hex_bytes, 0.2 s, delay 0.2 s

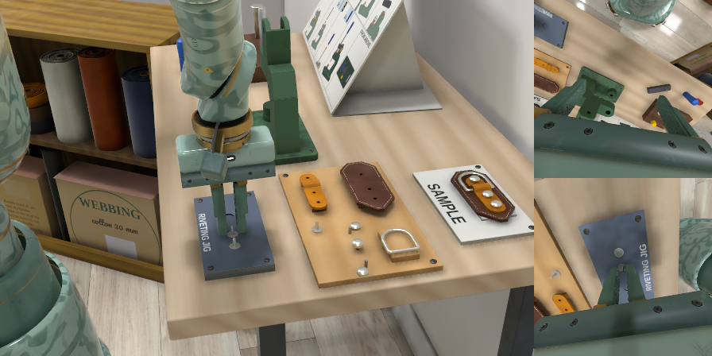R -64 481 680, 0 100 0, -99 0 -17, 13. L -128 266 964, 0 100 0, -42 0 91, 110. Camera 499, -2 52 85, 100 4 0

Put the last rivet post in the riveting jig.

8276B2761800800800E25800800800800800800000
